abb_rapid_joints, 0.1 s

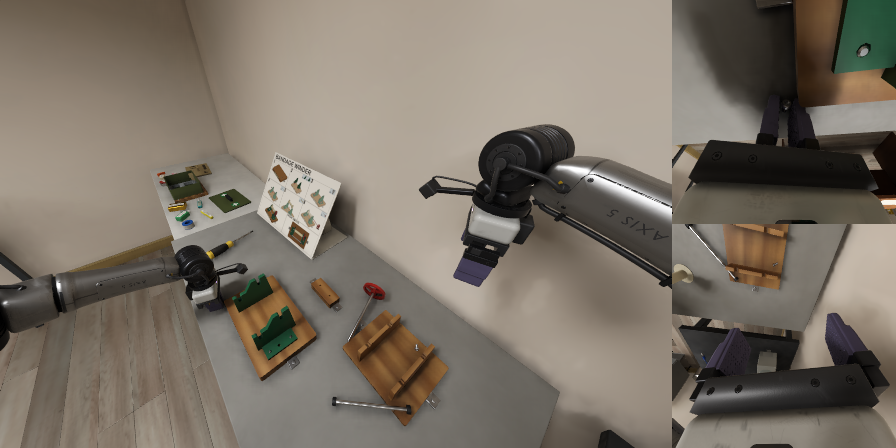R joints 113 12 -96 66 -69 97 -33, 592 -31 334, 1 1 -100, 100 -2 1, 94. L joints 99 84 -119 99 -92 70 -24, 411 551 12, 0 0 -100, -64 -77 0, 15. Torso joints 306. Base. Head 29 37. Camera 236 42 610, 70 38 -60, 48 -88 0
T_ROB_R: MoveAbsJ [113.4,11.7,-95.8,66.5,-68.8,97.4,-33.5], vmax, fine, tool0;
T_ROB_R: g_MoveTo 94.0;
T_ROB_L: MoveAbsJ [98.6,83.7,-119.0,99.3,-92.5,69.8,-23.8], vmax, fine, tool0;
T_ROB_L: g_MoveTo 14.7;
Set_torso [305.9];
Set_base [0.0,0.0,0.0];
Set_head [28.6,36.9];

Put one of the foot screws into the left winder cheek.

T_ROB_R: MoveAbsJ [113.3,11.7,-95.8,66.5,-68.8,97.4,-33.5], vmax, fine, tool0;
T_ROB_L: MoveAbsJ [98.7,83.5,-119.6,99.2,-92.5,69.4,-23.7], vmax, fine, tool0;
T_ROB_L: g_MoveTo 12.0;
